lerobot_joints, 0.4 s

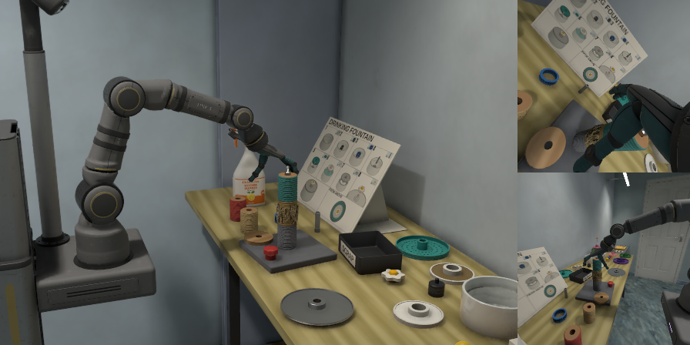R joints -7 10 -1 101 -3 33 5, 542 60 203, -1 0 -100, 100 5 -1, 81, tips 12 -26 94, 18 105 94, 3 105 96. Torso joints 511. Base. Camera -48 -1522 722, 31 91 -28, 94 -33 0
{"j1.pos": -6.9, "j2.pos": 9.8, "j3.pos": -0.9, "j4.pos": 100.8, "j5.pos": -2.9, "j6.pos": 32.9, "j7.pos": 4.9, "grip.pos": 100, "thumb_x.pos": 12.4, "thumb_y.pos": -25.9, "thumb_z.pos": 93.9, "index_x.pos": 18.2, "index_y.pos": 104.8, "index_z.pos": 94.4, "middle_x.pos": 3.0, "middle_y.pos": 104.6, "middle_z.pos": 96.0, "t1.pos": 511.5, "forward.pos": 0.0, "left.pos": 0.0, "turn_left.pos": 0.0}

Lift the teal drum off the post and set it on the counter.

{"j1.pos": -1.3, "j2.pos": 10.6, "j3.pos": -2.9, "j4.pos": 87.2, "j5.pos": 1.5, "j6.pos": 44.9, "j7.pos": -1.8, "grip.pos": 100, "thumb_x.pos": 12.7, "thumb_y.pos": -25.6, "thumb_z.pos": 94.4, "index_x.pos": 18.3, "index_y.pos": 104.6, "index_z.pos": 94.5, "middle_x.pos": 3.0, "middle_y.pos": 105.4, "middle_z.pos": 96.3, "t1.pos": 511.5, "forward.pos": 0.1, "left.pos": 0.0, "turn_left.pos": 0.0}
